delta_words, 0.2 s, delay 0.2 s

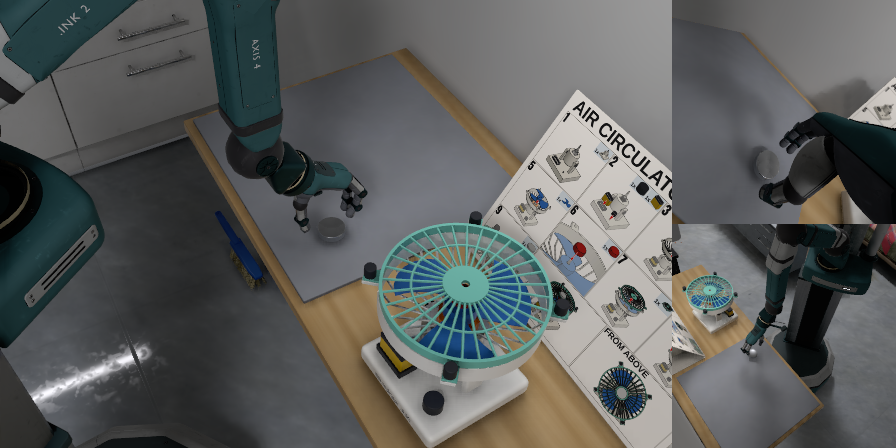R -21 865 784, 0 100 0, 86 0 52, 60, tips 15 9 124, 21 84 125, 4 84 125. Base. Camera 926, -1 75 66, 100 1 0

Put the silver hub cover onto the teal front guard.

R right 6 down 25 away 8 ccw 1 open 1t499500500i500500500m500500500 B500500500
